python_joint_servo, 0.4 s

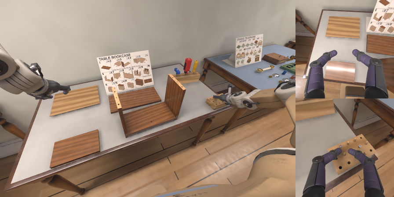R joints 67 69 -128 55 9 -9 -141, 437 -748 84, 65 -41 -64, -53 -85 0, 16, tips 0 -16 146, 0 16 147. L joints 107 15 -105 80 -68 -20 -112, 600 172 316, 64 5 -76, 8 -100 0, 40, tips 0 29 146, 0 -28 146. Torso joints 566. Base. Head -24 44. Camera 93 -37 659, 65 -29 -70, -41 -91 0
right.servo_j([1.170, 1.208, -2.240, 0.964, 0.148, -0.157, -2.467])
right.gripper.move(0.016)
right.move_thumb(0.000, -0.016, 0.146)
right.move_index(0.000, 0.016, 0.147)
left.servo_j([1.875, 0.262, -1.825, 1.390, -1.193, -0.345, -1.955])
left.gripper.move(0.040)
left.move_thumb(0.000, 0.029, 0.146)
left.move_index(0.000, -0.028, 0.146)
torso.move(0.566)
base.move(0.000, 0.000, 0.000)
head.move(-0.420, 0.767)

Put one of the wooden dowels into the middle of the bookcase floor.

right.servo_j([1.078, 1.142, -2.226, 0.856, 0.189, -0.132, -2.407])
right.move_index(0.000, 0.017, 0.147)
left.gripper.move(0.041)
left.move_index(0.000, -0.029, 0.146)
head.move(-0.419, 0.767)
